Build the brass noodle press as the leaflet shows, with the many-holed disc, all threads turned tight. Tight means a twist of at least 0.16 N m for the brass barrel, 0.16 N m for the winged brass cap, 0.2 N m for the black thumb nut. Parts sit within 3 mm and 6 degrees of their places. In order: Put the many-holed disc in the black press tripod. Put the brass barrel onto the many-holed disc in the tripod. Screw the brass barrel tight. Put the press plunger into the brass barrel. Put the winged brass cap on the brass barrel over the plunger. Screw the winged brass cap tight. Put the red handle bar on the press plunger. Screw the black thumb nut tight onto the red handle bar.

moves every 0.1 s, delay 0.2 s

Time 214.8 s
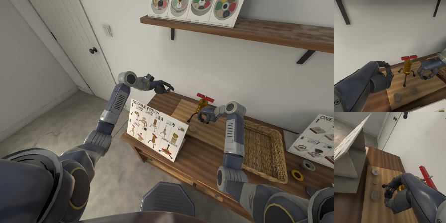C552 R558650352493600496446500584018t515531624i524565625m506564625r490542556l478541551e563629262 L502615367550584481453508412000t533422595i528390622m505460564r490463559l478463555e427613295 E507552

R505456533500503500500 L544520504507498506500e519496510
R507462539500503500500 L539517503507499505500
R509469542500503500500 L533515503506499505500
R511480541501503500500 L526512502504499504500
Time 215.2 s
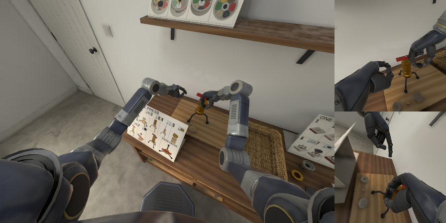C552 R559630365493600495451501587018t515531624i524565625m506564625r490542556l478541551e566619279 L522625369542590491454513412000t533422595i528390622m505460564r490463559l478463555e436613298 E507552

R512490537 L519508501504499502500
R510497526501501500500 L512505500503499501500
R506500515 L507503499501500501500
R502502506 L503500499
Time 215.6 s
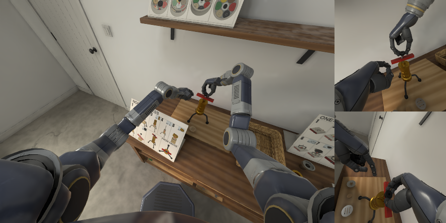C552 R564623383492600495454501589018t515531624i524565625m506564625r490542556l478541551e569604293 L532630370537593498454516413000t533422595i528390622m505460564r490463559l478463555e443612300 E507552

L500499499501500500500
R499500499
hold
hold
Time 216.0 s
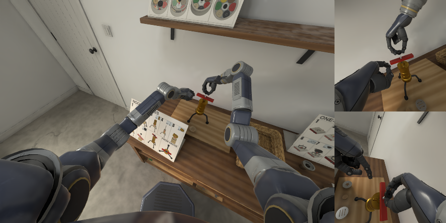C552 R565624386492600495455501589018t515531624i524565625m506564625r490542556l478541551e570600295 L534631370537593498454517413000t533422595i528390622m505460564r490463559l478463555e444612301 E507552

hold
hold
hold
hold
R499499498
hold
R499499498
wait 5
R499502498 L503499503
R500504497 L509499509
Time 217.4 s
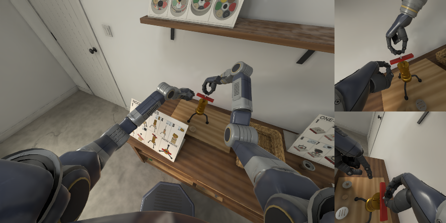C552 R565624386492600496455500589018t515531624i524565625m506564625r490542556l478541551e570600295 L534631371537593498454517413000t533422595i528390622m505460564r490463559l478463555e444612301 E507552

R501506498 L519500517
R501507498 L527503525
R500508498 L530509527
R500506498 L527515524
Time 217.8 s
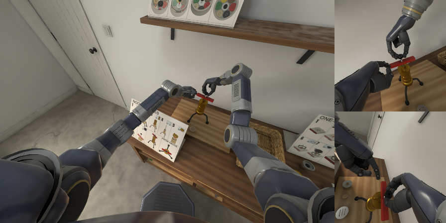C552 R565626385492600496455500589018t515531624i524565625m506564625r490542556l478541551e570601295 L540631377536593498453516413000t533422595i528390622m505460564r490463559l478463555e449608304 E507552

L516516515
L506513506
L500507500
hold
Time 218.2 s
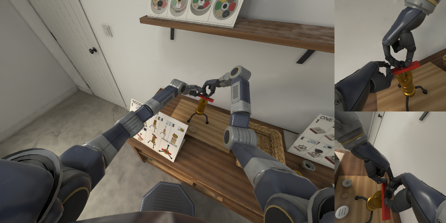C552 R565628385492600496455500589018t515531624i524565625m506564625r490542556l478541551e569602293 L549637385536593498453516413000t533422595i528390622m505460564r490463559l478463555e461600309 E507552

R499499499
hold
R499500499 L498500497
R499502499 L489500489
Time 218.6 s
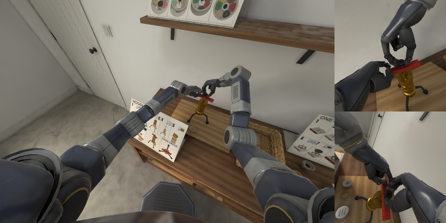C552 R565628385492600496455500589018t515531624i524565625m506564625r490542556l478541551e570602294 L550639386537593498454517413000t533422595i528390622m505460564r490463559l478463555e462600309 E507552

R499504498 L481500479
R498502498 L483500469e475520488
L492499463
L506500463i501501500
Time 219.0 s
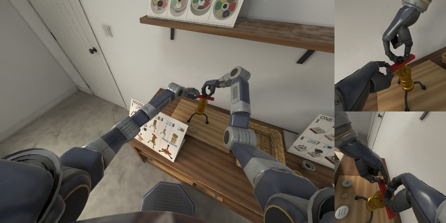C552 R565629385492600496455500589018t515532624i524565625m506564625r490542556l478541551e569603293 L544639380537593499454517413000t533422595i528389621m505460564r490463559l478463555e456605306 E507552

L518500467
L528500474i501502500
L534499484i502502501
L537499497
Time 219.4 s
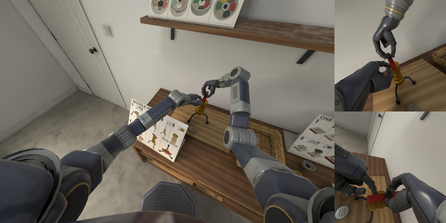C552 R565629385492600496455500589018t514532624i524564625m506564625r490542556l478541551e570603294 L549639365537593499454517413000t533422595i528389621m505460564r490463559l478463555e452612301 E507552

L532498506
L501493501
Rt503517494i498493498r500501499 L468488496i500499499e474508498
L454487509
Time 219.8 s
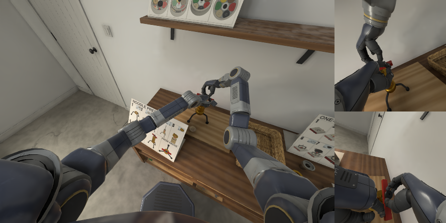C552 R565630385492600496455500589018t514532624i524564625m506564625r490542556l478541551e569603294 L562639364536593498453516413000t533422595i529392622m505460564r490463559l478463555e463608303 E507552

L458488527i499499499
L476493543
Rt503516495i499492498m500492497 L495498549
L509501539
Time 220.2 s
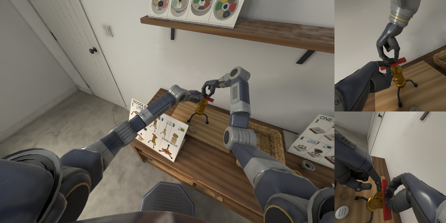C552 R566629385493600496455500589018t515532623i523565625m506564625r490543556l478541551e570603294 L546634372537593499454517413000t533422595i529391621m505460564r490463559l478463555e453609304 E507552

L516504523
L511510507
L500514496
L487511485
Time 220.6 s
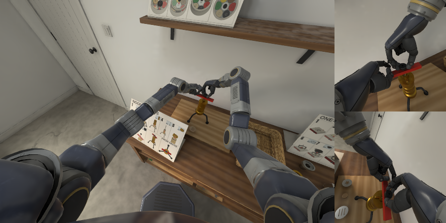C552 R565629385492600496455500589018t515532623i524565625m506564625r490543556l478541551e569603293 L549635387536593498453516413000t533422595i529390621m505460564r490463559l478463555e461599310 E507552

L480503476
L484500468e475522486
L493500462i500501501e481519485
L506500463i500502501
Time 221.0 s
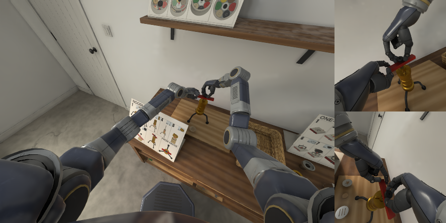C552 R565629385492600496455500589018t515532624i524565625m506564625r490543556l478541551e569603293 L544639380537593499454517413000t533422595i529389620m505460564r490463559l478463555e456605306 E507552

L517500467
L527500474i501502501
L534499484
L537499497i502501501
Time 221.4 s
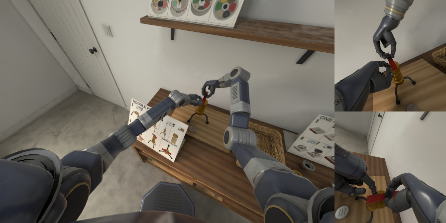C552 R565630385492600496455500589018t515532624i524565625m506564625r490543556l478541551e569603294 L548639365537593499454517413000t533422595i528390621m505460564r490463559l478463555e452612300 E507552

L532498506
L501493501i501499500
L468488496
L454487509i500498499e469506500
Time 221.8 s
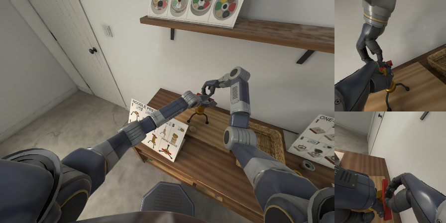C552 R565630385492600496455500589018t515532624i524565625m506564625r490543556l478541551e569603294 L562639364536593498453516413000t533422595i529393623m505460564r490463559l478463555e463608303 E507552

L458488527
L475493543
L494498549
L509501539
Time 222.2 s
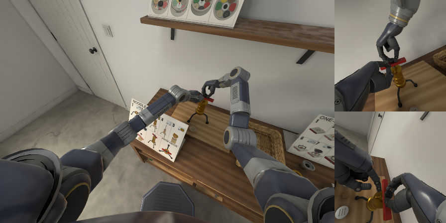C552 R566629385493600496455500589018t515532624i524565625m506564625r490543556l478541551e570603294 L546634372537593499454517413000t533422595i529390622m505460564r490463559l478463555e453610303 E507552

L516504523
L511510508
L500514497
L488511485
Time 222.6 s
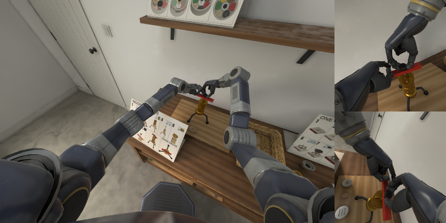C552 R565630385492600496455500589018t515532624i524565625m506564625r490543556l478541551e569603293 L549635387536593498453516413000t533422595i529390622m505460564r490463559l478463555e461599310 E507552

L480503475
L483499467e474522486
L492499462i499501500e481519486
L506500463
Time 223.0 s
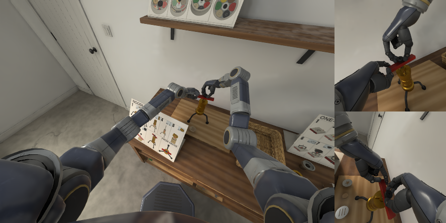C552 R565630385492600496455500589018t515532624i524565625m506564625r490543556l478541551e569603293 L544639380537593499454517413000t533422595i529389621m505460564r490463559l478463555e456605306 E507552

L518500467i500502500
L528500475
L534500484i501502501
L537499497i501502501
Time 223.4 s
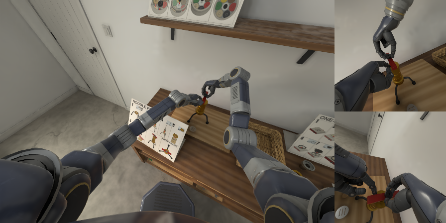C552 R565630385492600496455500589018t515532624i524565625m506564625r490543556l478541551e569603294 L549639365537593499454517413000t533422595i528390621m505460564r490463559l478463555e452612300 E507552

L531497505
L501493501i501499500
L468488497
L454487509i500498499e469506500
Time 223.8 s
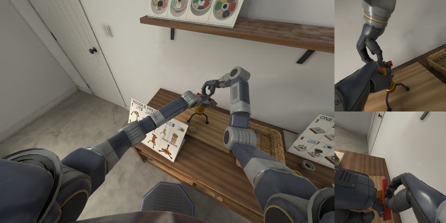C552 R565630385492600496455500589018t515532624i524565625m506564625r490543556l478541551e569603294 L562639364536593498453516413000t533422595i528393622m505460564r490463559l478463555e463608303 E507552

L458488527
L476493543
L494498549i500499500
L509501538
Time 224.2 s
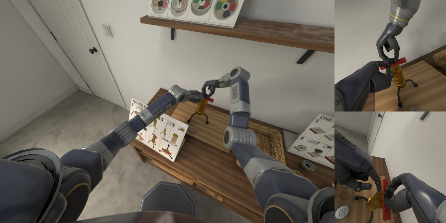C552 R566629385493600496455500589018t515532624i524565625m506564625r490543556l478541551e570603294 L546634372537593499454517413000t533422595i529391621m505460564r490463559l478463555e453609303 E507552

L516504523
L511510508
L502514498
L498511495
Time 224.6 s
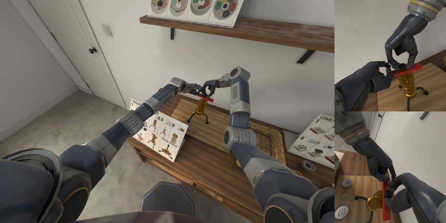C552 R565629385492600496455500589018t515532624i524565625m506564625r490543556l478541551e569603293 L549635387536593498453516413000t533422595i529390621m505460564r490463559l478463555e461599310 E507552

hold
hold
hold
L490499488
L481499477
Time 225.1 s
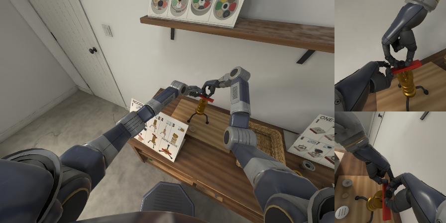C552 R565629385492600496455500589018t515532624i524565625m506564625r490543556l478541551e569603293 L550639386537593498454517413000t533422595i529390621m505460564r490463559l478463555e462600309 E507552

L482499468e474521486
L490499462e480519485
L504500462
L517500467i500502500
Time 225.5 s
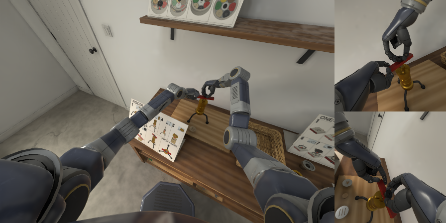C552 R565630385492600496454500589018t515532624i524565625m506564625r490543556l478541551e569603293 L545639380537593499454517413000t533422595i529389621m505460564r490463559l478463555e454607305 E507552

L528500474
L534500484
L537499497i501501501
L532497505i502500500
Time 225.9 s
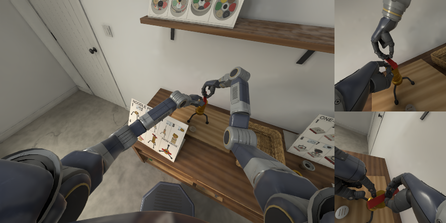C552 R565630385492600496455500589018t515532624i524565625m506564625r490543556l478541551e569603294 L550639364537593499454517413000t533422595i528391621m505460564r490463559l478463555e454613300 E507552

L501493501i501500500
L468488496i501498499
R498499498 L454487509e469506500
L458488527i500498500
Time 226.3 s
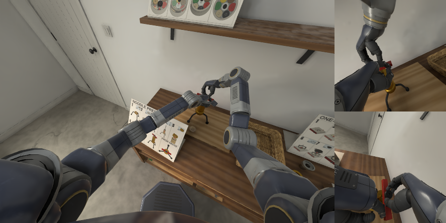C552 R565630385492600496455500589018t515532624i524565625m506564625r490543556l478541551e569603293 L560638364536593498453516413000t533422595i529392622m505460564r490463559l478463555e461609302 E507552

L476493543
L495498549
L509501538
L516504523
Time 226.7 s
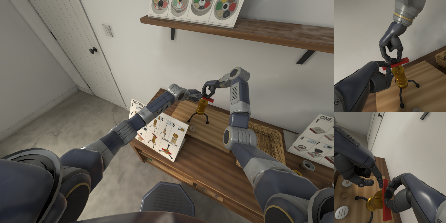C552 R566630385493600496455500589018t515532624i524565625m506564625r490543556l478541551e570603294 L546634375537593498454517413000t533422595i529390621m505460564r490463559l478463555e454607305 E507552

L511510508
L500514496
L487510485
L480503476
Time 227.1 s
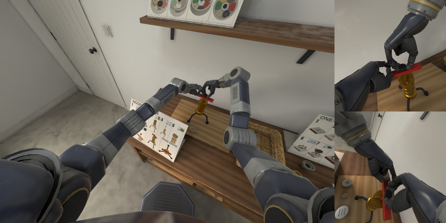C552 R565630385492600496455500589018t516532624i524565625m506564625r490543556l478541551e569603293 L550636387536593498453516413000t533422595i529390621m505460564r490463559l478463555e462599310 E507552

L484500467e475522486
L493500462
L506499463
L517500467i500501500
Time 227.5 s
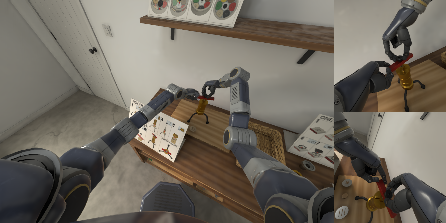C552 R565630385492600496455500589018t515532624i524565625m506564625r490543556l478541551e569603293 L544639378537593499454517413000t533422595i529389621m505460564r490463559l478463555e454608304 E507552

L528500474
L533500484i500501500
L536499497i500501500
L532497506
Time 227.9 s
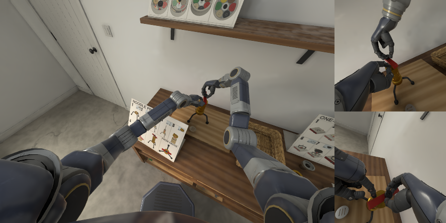C552 R565630385492600496455500589018t515532624i524565625m506564625r490543556l478541551e569603294 L550639364537593499454517413000t533422595i528390621m505460564r490463559l478463555e454613300 E507552

L502493501i501500500
L468488496e475508498
L453487509i501499500
L458488527
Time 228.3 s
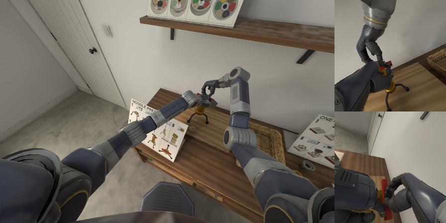C552 R565630385492600496455500589018t516532624i524565625m506564625r490543556l478541551e569603293 L560638364536593498454516413000t533422595i528391621m505460564r490463559l478463555e461609302 E507552

L476493542
L494497549
L509501539
L516504523
